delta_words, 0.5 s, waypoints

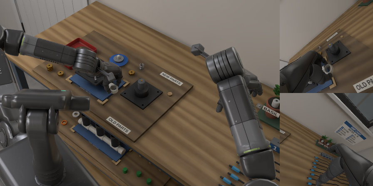R 263 730 675, 0 100 0, 77 0 64, 96, tips 15 -12 123, 21 106 124, 4 106 125, -13 107 122, -28 104 102. L -106 964 950, 0 100 0, -65 0 -76, 17, tips 15 -25 125, 15 -71 125, 6 -44 67, -10 -40 59, -21 -40 53. Base. Camera 1061, 0 72 69, 100 0 0

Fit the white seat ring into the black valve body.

R right 0 L left 65 up 40 away 96 tipaway 0 close 15t500493498i501507499m500499498r499498498l500499499 B500500500
